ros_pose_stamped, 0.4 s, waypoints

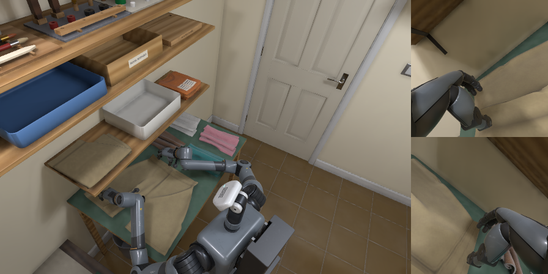R 696 -166 62, 27 4 -96, 94 20 27, 60, tips 17 8 124, 27 84 125, 6 85 125, -16 85 121. L 684 226 62, 26 5 -96, -94 -20 -27, 60, tips 17 -8 124, 27 -85 125, 6 -85 124, -16 -85 121. Base. Camera -164 486 1365, 45 -54 -71, -72 -69 7
right_pose: {position: {x: 0.6965, y: -0.1661, z: 0.0621}, orientation: {x: 0.625, y: 0.768, z: 0.103, w: 0.091}}
right_gripper: {position: 0.0602}
right_thumb: {thumb_x: 0.0168, thumb_y: 0.0079, thumb_z: 0.1241}
right_index: {index_x: 0.0270, index_y: 0.0845, index_z: 0.1247}
right_middle: {middle_x: 0.0056, middle_y: 0.0848, middle_z: 0.1248}
right_ring: {ring_x: -0.0160, ring_y: 0.0855, ring_z: 0.1211}
left_pose: {position: {x: 0.6838, y: 0.2257, z: 0.0623}, orientation: {x: -0.769, y: 0.625, z: -0.087, w: 0.102}}
left_gripper: {position: 0.0602}
left_thumb: {thumb_x: 0.0167, thumb_y: -0.0084, thumb_z: 0.1238}
left_index: {index_x: 0.0270, index_y: -0.0851, index_z: 0.1248}
left_middle: {middle_x: 0.0056, middle_y: -0.0851, middle_z: 0.1243}
left_ring: {ring_x: -0.0160, ring_y: -0.0849, ring_z: 0.1211}
base: {forward: 0.0000, left: 0.0000, turn_left: 0.000}

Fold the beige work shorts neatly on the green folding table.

right_pose: {position: {x: 0.6892, y: -0.1254, z: 0.0628}, orientation: {x: 0.602, y: 0.787, z: 0.105, w: 0.088}}
right_gripper: {position: 0.0607}
right_thumb: {thumb_x: 0.0169, thumb_y: 0.0077, thumb_z: 0.1240}
right_index: {index_x: 0.0270, index_y: 0.0846, index_z: 0.1251}
right_middle: {middle_x: 0.0056, middle_y: 0.0854, middle_z: 0.1249}
right_ring: {ring_x: -0.0161, ring_y: 0.0856, ring_z: 0.1211}
left_pose: {position: {x: 0.6534, y: 0.2654, z: 0.0620}, orientation: {x: -0.789, y: 0.600, z: -0.083, w: 0.104}}
left_gripper: {position: 0.0607}
left_thumb: {thumb_x: 0.0168, thumb_y: -0.0084, thumb_z: 0.1238}
left_index: {index_x: 0.0268, index_y: -0.0850, index_z: 0.1242}
left_middle: {middle_x: 0.0056, middle_y: -0.0852, middle_z: 0.1243}
left_ring: {ring_x: -0.0162, ring_y: -0.0850, ring_z: 0.1212}
base: {forward: 0.0149, left: -0.0003, turn_left: -0.047}
